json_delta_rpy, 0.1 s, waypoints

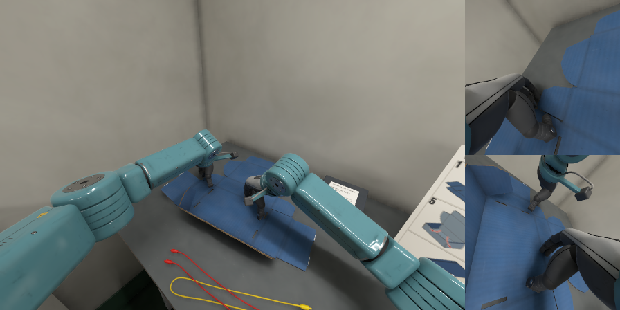R 626 1 817, 1 0 -100, 90 43 1, 62, tips 15 9 124, 21 85 125, 4 86 125. L 746 180 798, -5 -4 -100, -85 -52 6, 26, tips 16 -19 106, 16 -76 108, 6 -43 75. Base. Head 8 31. Camera 217 12 1244, 85 11 -52, 13 -99 0

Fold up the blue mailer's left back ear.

{"right": {"position": {"x": -2.0, "y": -1.7, "z": -21.2}, "rotation": {"roll": -0.2, "pitch": 0.1, "yaw": -0.8}, "grip": 0.71, "thumb": {"thumb_x": 2.2, "thumb_y": -1.9, "thumb_z": 0.2}, "middle": {"middle_x": -0.6, "middle_y": 5.9, "middle_z": 1.1}}, "left": {"position": {"x": -0.2, "y": -1.7, "z": 4.6}, "rotation": {"roll": -1.1, "pitch": 2.0, "yaw": -0.5}, "grip": 0.26, "thumb": {"thumb_x": -0.1, "thumb_y": -0.7, "thumb_z": 0.9}, "index": {"index_x": 0.1, "index_y": 0.8, "index_z": 1.2}, "middle": {"middle_x": 0.0, "middle_y": 0.1, "middle_z": -0.8}}, "base": {"forward": 0.7, "left": 0.0, "turn_left": 0.0}, "head": {"pan": -0.6, "tilt": 0.1}}
